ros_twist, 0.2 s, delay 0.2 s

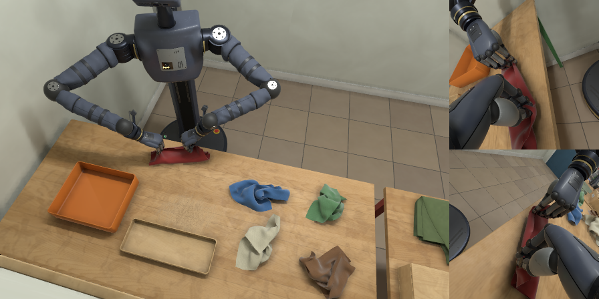R 407 -121 47, 0 0 -100, 7 100 0, 0, tips 14 42 124, 22 52 126, 5 46 125, -13 47 122, -27 49 110. L 415 42 49, 0 1 -100, 0 100 1, 0, tips 14 -42 125, 22 -54 127, 4 -47 125, -12 -47 122, -27 -49 109. Base. Camera 1194 135 1219, -53 5 -85, 11 99 -1

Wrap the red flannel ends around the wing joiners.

right_twist: {linear: {x: -0.024, y: 0.000, z: -0.014}, angular: {x: 0.00, y: 0.00, z: 0.00}}
right_gripper: {position: 0.000}
right_thumb: {thumb_x: 0.000, thumb_y: 0.000, thumb_z: 0.000}
right_index: {index_x: 0.000, index_y: 0.000, index_z: 0.000}
right_middle: {middle_x: 0.000, middle_y: 0.000, middle_z: 0.000}
right_ring: {ring_x: 0.000, ring_y: 0.000, ring_z: 0.000}
right_little: {little_x: 0.000, little_y: 0.000, little_z: 0.000}
left_twist: {linear: {x: -0.022, y: 0.002, z: -0.016}, angular: {x: 0.00, y: 0.00, z: 0.00}}
left_gripper: {position: 0.000}
left_thumb: {thumb_x: 0.000, thumb_y: 0.000, thumb_z: 0.000}
left_index: {index_x: 0.000, index_y: 0.000, index_z: 0.000}
left_middle: {middle_x: 0.000, middle_y: 0.000, middle_z: 0.000}
left_ring: {ring_x: 0.000, ring_y: 0.000, ring_z: 0.000}
left_little: {little_x: 0.000, little_y: 0.000, little_z: 0.000}
cmd_vel: {linear: {x: 0.000, y: 0.000}, angular: {z: 0.00}}
